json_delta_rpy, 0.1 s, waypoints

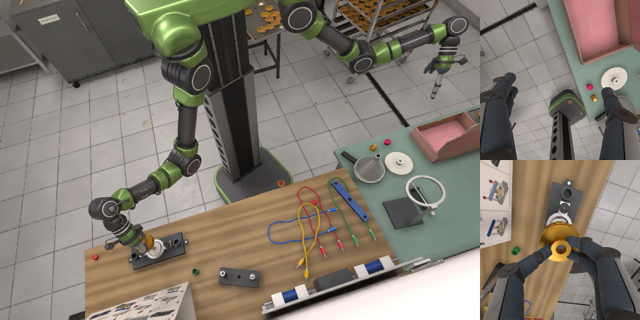R 272 -665 1038, -5 -1 -100, -100 -1 5, 19, tips 0 -19 144, 12 18 146, -12 16 146. L 458 701 1069, 4 4 -100, 69 -73 0, 126, tips 0 75 145, 12 -74 147, -12 -74 147. Base. Camera 747 -428 2047, -45 22 -87, 58 81 -10

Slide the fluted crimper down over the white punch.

{"right": {"position": {"x": 0.2, "y": -0.9, "z": -12.8}, "rotation": {"roll": -0.1, "pitch": 0.0, "yaw": 0.0}, "grip": 0.03, "thumb": {"thumb_x": 0.0, "thumb_y": 25.2, "thumb_z": -11.2}, "index": {"index_x": 0.0, "index_y": -24.9, "index_z": -11.0}, "middle": {"middle_x": 0.0, "middle_y": -20.3, "middle_z": -9.5}}, "left": {"position": {"x": -0.1, "y": 0.4, "z": -0.2}, "rotation": {"roll": 0.0, "pitch": -0.1, "yaw": 0.0}}}
